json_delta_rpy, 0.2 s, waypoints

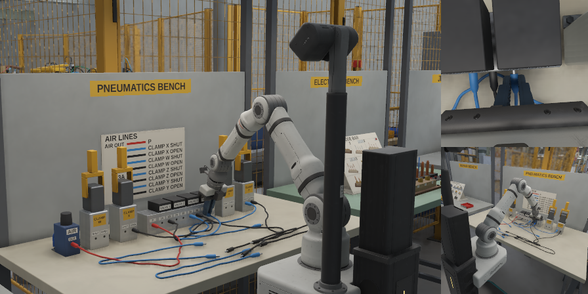R 713 -80 51, 35 1 -94, 5 -100 1, 12. Base. Camera -955 1321 633, 74 -65 -15, -66 -75 0

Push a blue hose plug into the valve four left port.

{"arm": {"position": {"x": -2.6, "y": -0.2, "z": -0.4}, "rotation": {"roll": 0.5, "pitch": 0.5, "yaw": 0.0}, "grip": 0.20}}
